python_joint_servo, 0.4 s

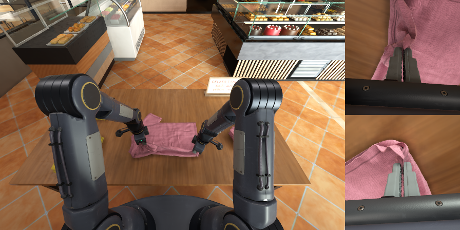R joints -17 51 -21 110 19 22 100, 428 -130 851, 0 20 -98, -91 41 8, 3. L joints -19 43 -21 107 -1 33 110, 449 158 909, 0 -10 -99, 96 28 -3, 2. Torso joints 582. Base. Head 0 49. Camera 52 0 1593, 66 0 -75, 0 -100 0
right.servo_j([-0.296, 0.890, -0.359, 1.925, 0.335, 0.388, 1.752])
right.gripper.move(0.003)
left.servo_j([-0.328, 0.746, -0.362, 1.869, -0.012, 0.571, 1.925])
left.gripper.move(0.002)
torso.move(0.582)
base.move(0.000, 0.000, 0.000)
head.move(0.000, 0.850)

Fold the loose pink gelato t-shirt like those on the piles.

right.servo_j([-0.367, 0.875, -0.380, 1.967, 0.209, 0.367, 1.631])
left.servo_j([-0.418, 0.686, -0.387, 1.947, -0.125, 0.592, 1.852])
head.move(0.002, 0.850)
